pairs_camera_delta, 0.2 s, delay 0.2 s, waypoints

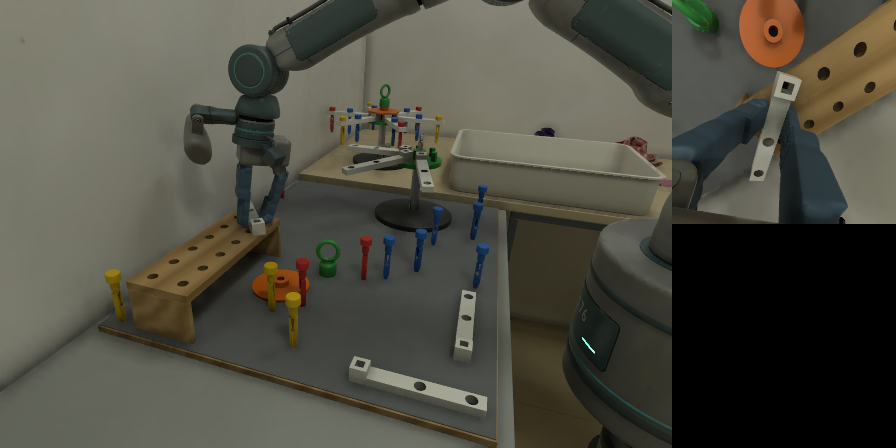R -157 -10 757, -15 92 36, -92 0 -39, 21. Base. Camera 409, 3 -91 -41

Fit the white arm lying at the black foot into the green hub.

position x=+10 y=-22 z=+1 rotation rx=+0.0 ry=-0.5 rz=-0.1 grip=-12 | base forward=+1 left=+1 turn_left=+0.0
